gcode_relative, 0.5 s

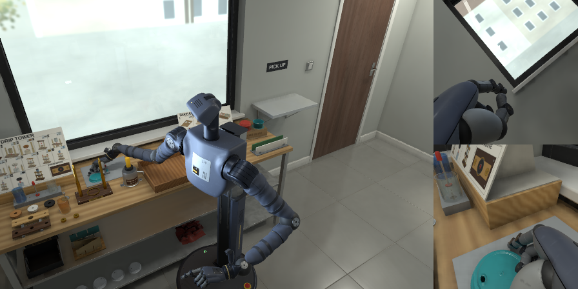R 326 -774 844, 53 31 -79, 50 -86 0, 66, tips 15 -8 124, 15 101 125, 6 44 74, -10 41 66, -21 39 60. L 417 264 863, 67 -33 -66, -56 36 -75, 0, tips 33 -78 94, 28 -110 121, 6 -40 64, -10 -37 59, -22 -38 54. Base. Camera 937 889 2041, -62 -59 -51, -70 72 1

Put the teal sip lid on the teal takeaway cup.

T1 G91 G1 X0.0 Y0.0 Z0.0 A0.0 B0.0 C0.0 S52.6
T1 M100 (thumb) 0.1 9.4 0.8
T1 M100 (index) 0.0 -7.2 1.4
